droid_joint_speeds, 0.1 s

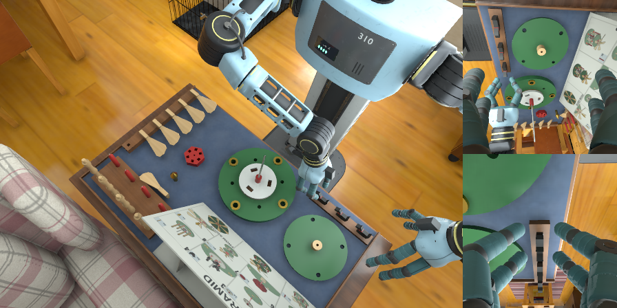R joints 93 -2 -109 97 -92 53 99, 335 156 66, 0 30 -95, -100 0 0, 30, tips 19 -23 131, 19 23 131, -19 23 131, -19 -23 131. L joints 118 89 -102 112 -69 89 28, 414 346 252, 14 -33 -93, 99 6 12, 112, tips 19 66 131, 19 -66 131, -19 -66 131, -19 66 131. Torso joints 682. Base. Camera 727 169 884, -34 -28 -90, -68 73 3

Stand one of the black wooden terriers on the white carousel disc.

[-0.14, -0.10, -0.11, -0.16, -0.10, -0.10, -0.01, 0.83, 0.000, 0.030, 0.000, 0.000, -0.029, 0.000, 0.000, -0.029, 0.000, 0.000, 0.030, 0.000, 0.00, 0.00, 0.00, 0.00, 0.00, 0.00, 0.00, 0.00, 0.000, 0.000, 0.000, 0.000, 0.000, 0.000, 0.000, 0.000, 0.000, 0.000, 0.000, 0.000, 0.000, 0.000, 0.000, 0.00]
